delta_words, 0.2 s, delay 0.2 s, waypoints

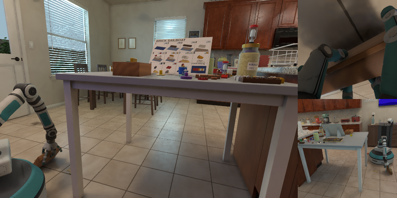R -845 787 1198, -22 97 11, -94 -25 22, 10, tips 0 -12 144, 89 -30 145, 8 12 143, -7 11 143, -91 -32 143. Base. Camera 888, 1 21 98, 100 -3 0

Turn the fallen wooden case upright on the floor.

R down 3 tipaway 0 open 1t500499500i499501501m500501500r500501500l500500500 B500500500
